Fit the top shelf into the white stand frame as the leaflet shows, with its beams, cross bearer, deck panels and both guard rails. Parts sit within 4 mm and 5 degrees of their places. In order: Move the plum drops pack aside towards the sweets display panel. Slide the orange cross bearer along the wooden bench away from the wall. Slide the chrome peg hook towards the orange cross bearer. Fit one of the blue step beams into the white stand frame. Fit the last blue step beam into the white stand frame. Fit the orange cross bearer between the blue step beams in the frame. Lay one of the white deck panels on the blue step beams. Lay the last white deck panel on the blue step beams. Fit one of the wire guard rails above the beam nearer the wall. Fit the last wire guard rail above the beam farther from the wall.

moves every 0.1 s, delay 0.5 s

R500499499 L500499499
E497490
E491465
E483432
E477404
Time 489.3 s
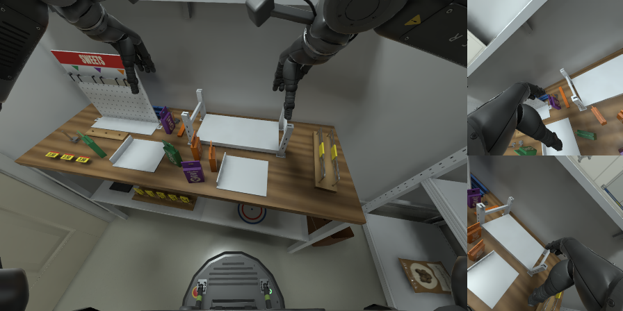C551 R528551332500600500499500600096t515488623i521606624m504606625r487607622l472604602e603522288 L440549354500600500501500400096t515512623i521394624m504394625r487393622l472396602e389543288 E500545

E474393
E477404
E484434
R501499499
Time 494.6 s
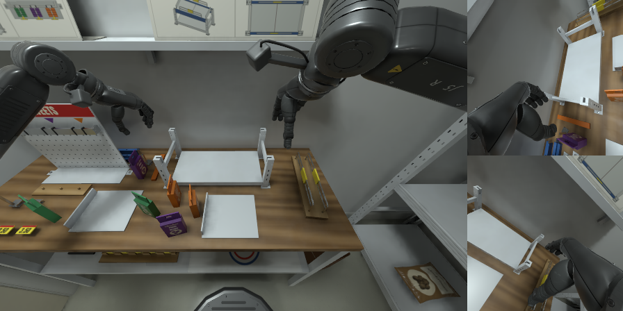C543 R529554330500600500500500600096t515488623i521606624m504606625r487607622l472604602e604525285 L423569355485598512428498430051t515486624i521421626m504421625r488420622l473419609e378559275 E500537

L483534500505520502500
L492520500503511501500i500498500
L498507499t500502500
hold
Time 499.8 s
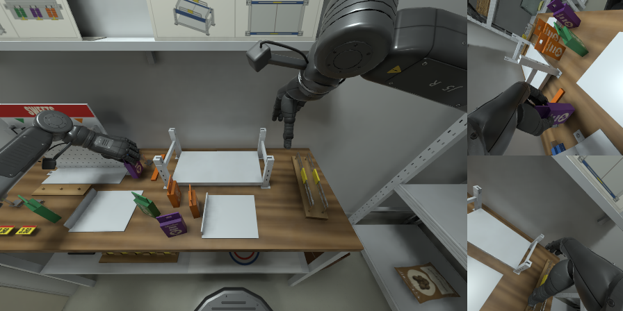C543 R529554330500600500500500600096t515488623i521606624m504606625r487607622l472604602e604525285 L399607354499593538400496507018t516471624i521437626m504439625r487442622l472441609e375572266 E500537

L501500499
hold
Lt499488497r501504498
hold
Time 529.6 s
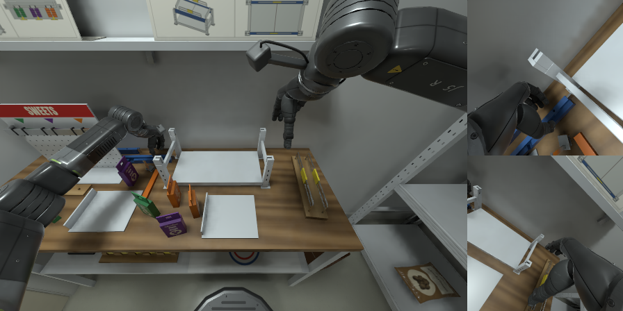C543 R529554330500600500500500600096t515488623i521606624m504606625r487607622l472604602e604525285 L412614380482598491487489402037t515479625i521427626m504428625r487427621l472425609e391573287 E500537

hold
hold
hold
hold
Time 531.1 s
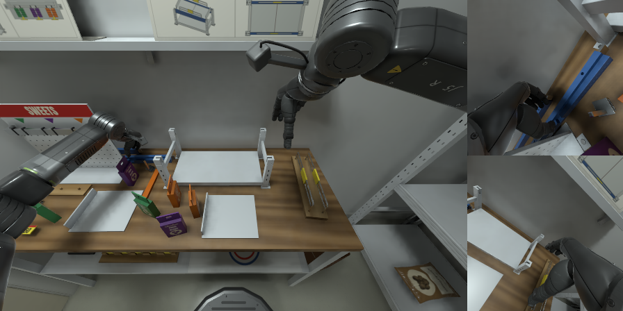C543 R529554330500600500500500600096t515488623i521606624m504606625r487607622l472604602e604525285 L388615379459591499489494401037t515479625i521428626m504428625r487427621l472425609e384572280 E500537

L501513499
L501505499
hold
hold
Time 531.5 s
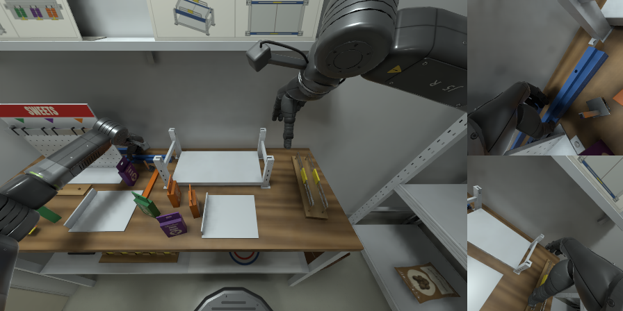C543 R529554330500600500500500600096t515488623i521606624m504606625r487607622l472604602e604525285 L388622379460591498489493401037t515479625i521428626m504428625r487427621l472425609e385574280 E500537

Lt500497500i501504500m500503500r500502500l500503500
Lt500494500i501506500m500505500r500505500l500505500
Lm500505500l500505500
Lt500495500i500506500m500505500r500505500l500505500
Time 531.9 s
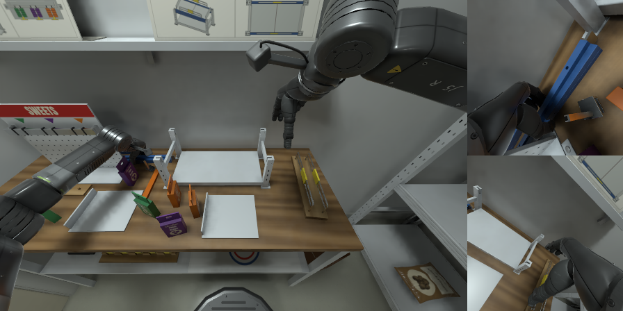C543 R529554330500600500500500600096t515488623i521606624m504606625r487607622l472604602e604525285 L388627379459591499489494401035t515478625i520428626m504428625r487428621l473426609e385577279 E500537

Lt500499500i500506500m500505500r500505500l500505500
Li500504500m500505500r500505500l500505500
Li500502499m500505500r500505500l500505500
Lt501492498i500506498m500501499r500506500l500505500
Lt502481495i500510497m500502498r500504500
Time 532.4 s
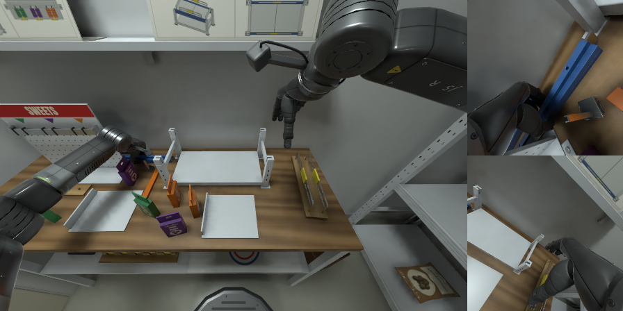C543 R529554330500600500500500600096t515488623i521606624m504606625r487607622l472604602e604525285 L388627379459591499489494401027t515474625i521432626m504432625r487432621l473430609e385577279 E500537

Lt503473491i500514496m500505497r500503499
L500499498t502472490i499515495r501504498
L500496498t502474491m500506498
L500490499i499516495
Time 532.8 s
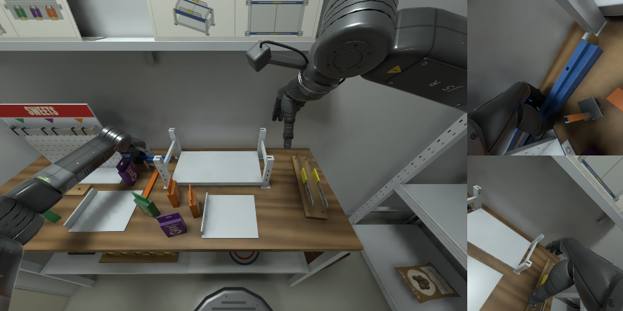C543 R529554330500600500500500600096t515488623i521606624m504606625r487607622l472604602e604525285 L388627379459591499489494401024t515475625i521434626m504437626r487438621l473436609e385577279 E500537

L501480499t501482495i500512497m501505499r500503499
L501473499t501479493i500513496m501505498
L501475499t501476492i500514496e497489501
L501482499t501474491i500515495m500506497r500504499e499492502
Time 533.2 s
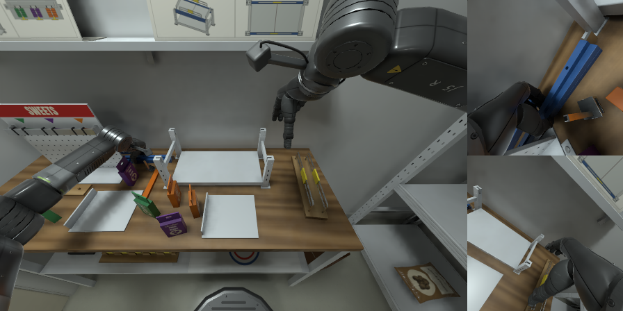C543 R529554330500600500500500600096t515488623i521606624m504606625r487607622l472604602e604525285 L388627379459591499489494401021t515471624i521435626m504437625r488440622l473440609e385577279 E500537

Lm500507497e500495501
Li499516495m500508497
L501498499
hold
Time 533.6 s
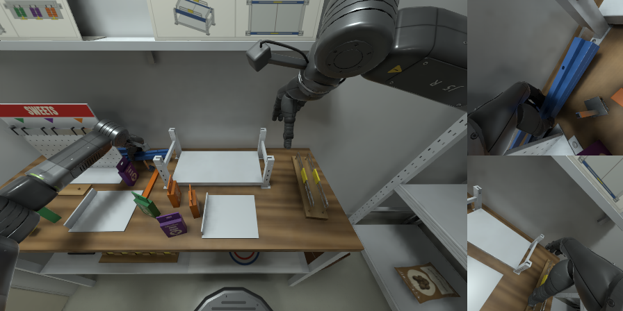C543 R529554330500600500500500600096t515488623i521606624m504606625r487607622l472604602e604525285 L388622378460591499489494401021t516472624i521435626m504437625r487440622l473440609e385575279 E500537

hold
hold
L501499499501501501500
L502501500502501503500
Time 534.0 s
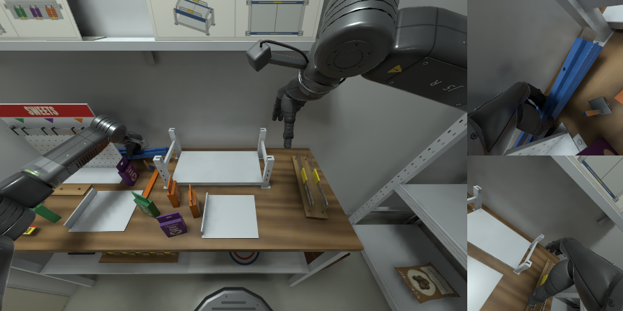C543 R529554330500600500500500600096t515488623i521606624m504606625r487607622l472604602e604525285 L388618378459591499489493401020t516471624i521435626m504436625r487443621l473440609e384572279 E500537

L503505500503500505500
L504507501503500507500
L504510500503500507500
L504509500504500507500
L503509500503500506500
L503508500502500504500
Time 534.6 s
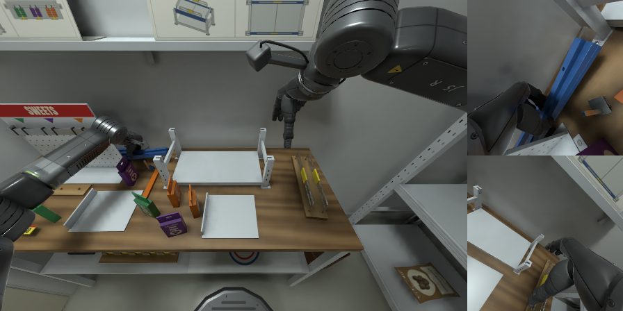C543 R529554330500600500500500600096t515488623i521606624m504606625r487607622l472604602e604525285 L388618379457590500488495401020t516471624i521435626m504436625r487443621l473440609e384573279 E500537

L502506499501500502500
L501504499t500481494i499512496m500506497r500501500
Lt500494498i500504499m500502499
Lt500501500i500499500m500499500r500499500l500499500
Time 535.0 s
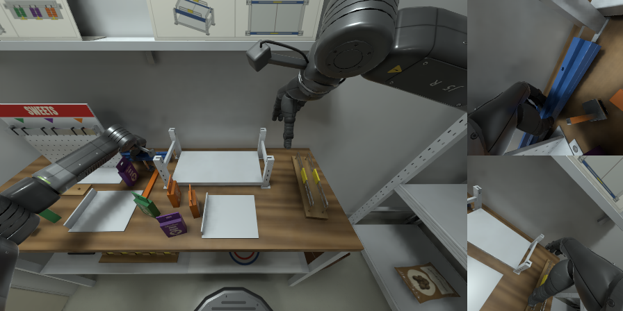C543 R529554330500600500500500600096t515488623i521606624m504606625r487607622l472604602e604525285 L389622379449586505489499401020t516471624i521435626m504436625r487443621l473440609e385575279 E500537

Lt500501500i500499500m500499500r500498500l500498500
Lt500501500i500498500m500498500r500497500l500497500
Lt500502500i500498500m500497500r500496500l500497500
L501499499t500505500i500495500m500495500r500495500l500493500
